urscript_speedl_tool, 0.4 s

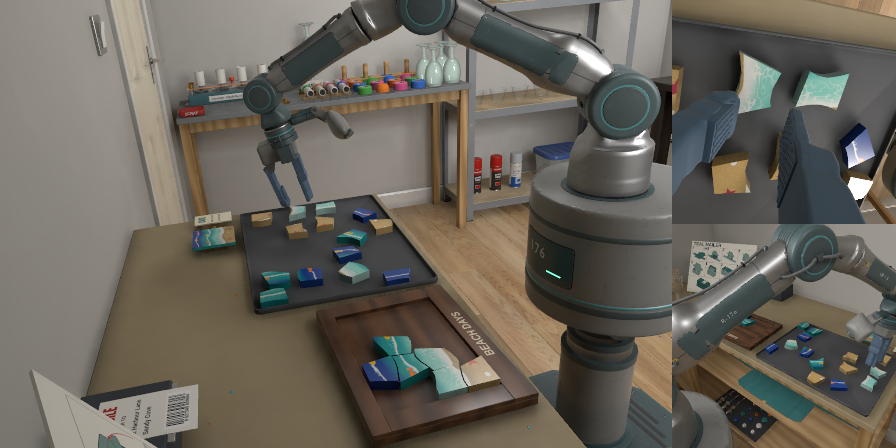R -107 456 1220, 26 97 1, 96 -26 5, 37. Base. Camera 515, -3 40 92, 100 8 0

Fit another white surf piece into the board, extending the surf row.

speedl(in_tool([0.039, -0.014, 0.019, 0.01, 0.00, 0.02]), a=5)
rq_move(150)
set_base([0.000, 0.000, 0.000])
